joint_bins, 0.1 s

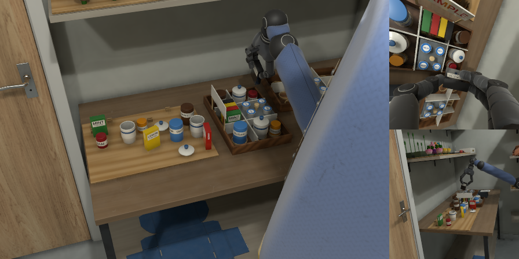R joints 8 10 36 112 2 -99 -13, 633 -696 223, 32 -30 -90, 83 -36 42, 40, tips 0 -32 177, 15 21 176, -15 39 179. Torso joints 932. Base. Camera 2 521 1021, 48 -62 -63, -80 -60 -2

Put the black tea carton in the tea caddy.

128 131 133 123 127 132 125 41 128 128 128 128 128 128 128 128 128 128 128 128 128
